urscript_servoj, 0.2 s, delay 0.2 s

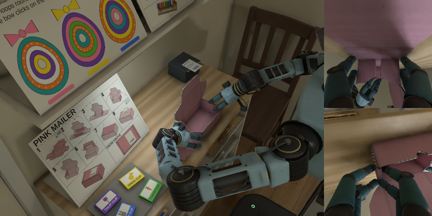R joints 32 45 -60 129 -159 76 166, 447 -93 60, 57 20 -79, 2 97 25, 7, tips 18 -13 130, 19 10 130, -19 8 129, -19 -6 128. L joints 73 52 -104 94 -44 39 6, 454 88 27, -1 -78 -63, 100 -1 0, 98, tips 17 57 133, 19 -56 133, -19 -57 133, -19 59 132. Torso joints 702. Base. Camera 46 809 1066, 41 -54 -73, -80 -60 -1
servoj([0.5554, 0.7889, -1.0497, 2.2601, -2.7697, 1.3316, 2.9014]) # right
rq_move(240) # right
set_thumb([0.018, -0.013, 0.130]) # right
set_index([0.019, 0.010, 0.130]) # right
set_middle([-0.019, 0.008, 0.129]) # right
set_ring([-0.019, -0.006, 0.128]) # right
servoj([1.2714, 0.9087, -1.8162, 1.6416, -0.7717, 0.6760, 0.1018]) # left
rq_move(32) # left
set_thumb([0.017, 0.057, 0.133]) # left
set_index([0.019, -0.056, 0.133]) # left
set_middle([-0.019, -0.057, 0.133]) # left
set_ring([-0.019, 0.059, 0.132]) # left
set_torso([0.702])
set_base([0.000, 0.000, 0.0000])

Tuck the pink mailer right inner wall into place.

servoj([0.5512, 0.7944, -1.0466, 2.2691, -2.7733, 1.3300, 2.9045]) # right
rq_move(255) # right
set_thumb([0.018, -0.009, 0.129]) # right
set_index([0.019, 0.004, 0.127]) # right
set_middle([-0.019, 0.004, 0.128]) # right
servoj([1.2681, 0.9111, -1.8156, 1.6442, -0.7724, 0.6717, 0.0961]) # left
rq_move(66) # left
set_thumb([0.019, 0.056, 0.133]) # left
set_index([0.019, -0.052, 0.134]) # left
set_middle([-0.019, -0.053, 0.134]) # left
set_ring([-0.019, 0.053, 0.134]) # left
set_base([0.000, 0.000, 0.0001])
